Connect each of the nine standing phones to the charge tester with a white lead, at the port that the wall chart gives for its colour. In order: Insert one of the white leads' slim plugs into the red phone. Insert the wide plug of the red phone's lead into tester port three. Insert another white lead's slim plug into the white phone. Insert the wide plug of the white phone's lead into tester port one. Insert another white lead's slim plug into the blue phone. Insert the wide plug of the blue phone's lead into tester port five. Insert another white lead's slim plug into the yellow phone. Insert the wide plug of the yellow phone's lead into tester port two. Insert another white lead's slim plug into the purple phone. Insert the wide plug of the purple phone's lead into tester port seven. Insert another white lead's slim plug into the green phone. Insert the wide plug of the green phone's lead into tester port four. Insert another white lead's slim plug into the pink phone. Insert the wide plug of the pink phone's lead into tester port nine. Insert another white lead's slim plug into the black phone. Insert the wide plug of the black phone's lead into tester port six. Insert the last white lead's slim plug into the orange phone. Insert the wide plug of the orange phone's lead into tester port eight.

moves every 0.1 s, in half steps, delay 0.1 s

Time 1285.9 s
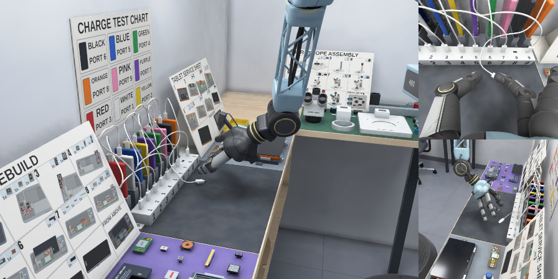C521 R498624517429564529535496594023t500476676i530625657m500523678r470625657e562473455

R449480492503504494500t500502500i500499500m500499500r500499500e513490483
R450484494503502494500t500503499m500497499e511498482
R460498502t500507498i500498502m500491497r500496503
R472518507t500499500i500505496m500500501r500501499
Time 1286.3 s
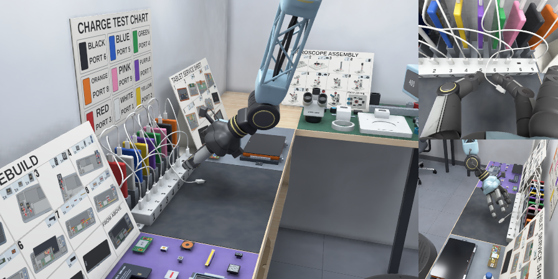C521 R487620515433567532537492593015t500480675i530621660m500519677r470623658e565471453

R479526512i500505496r500501500
R483526510i500504496
R488516507m500503501r500502499
hold
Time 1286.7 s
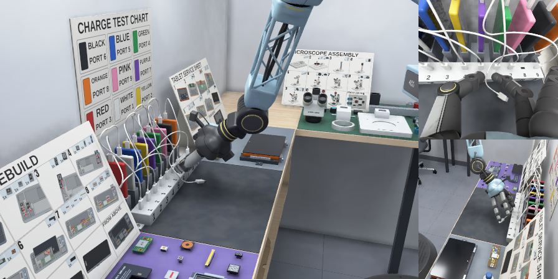C521 R482625517433567532537492593014t500480675i530624658m500518678r470625657e561476454

hold
hold
hold
R495510503495506503500
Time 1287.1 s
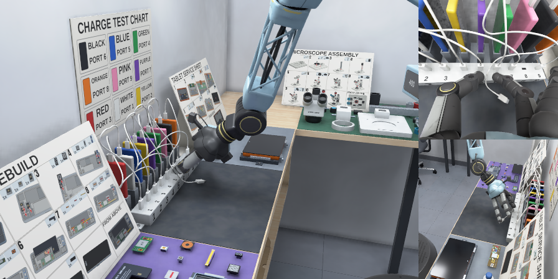C521 R481626517433567532537492593016t500479675i530625657m500519678r470625657e561476455

R488520507490510503500
R486522508492508502500
R490518506
R492510502
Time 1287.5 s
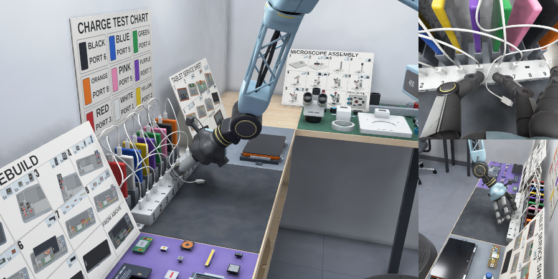C521 R479629519434567533542497591016t500479675i530625657m500519678r470625657e559479458

R494506501
hold
Rt500499501
hold
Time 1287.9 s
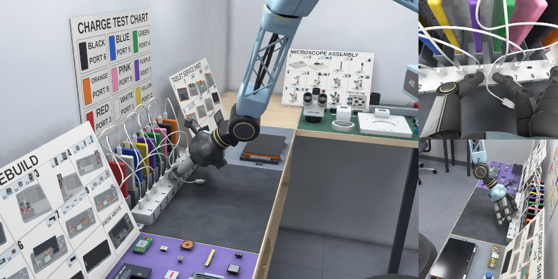C521 R478631519434567532542497591016t500479675i530625657m500519678r470625657e558480458

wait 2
Rt500500501m500491499
Rt500514499
Rm500491499
Rm500495499
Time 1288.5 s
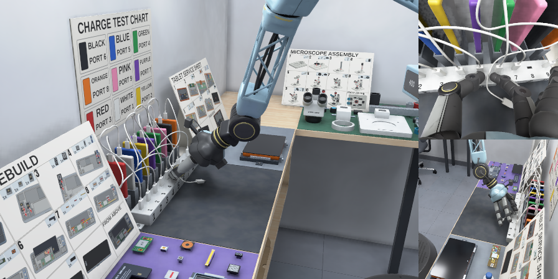C521 R478630519433567532541497591004t500484676i530625657m500512677r470625657e558480458

hold
hold
hold
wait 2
R508488502
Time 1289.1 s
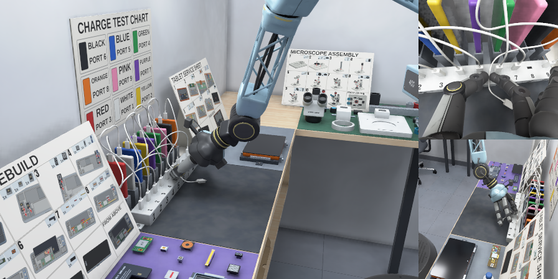C521 R478631519434567532542497591000t500489676i530625657m500512678r470625657e558480458

R516478505501500502500
R522468519502502503500e511478499
R524464535504504507500e509480500
R522468547503510510500e506488499
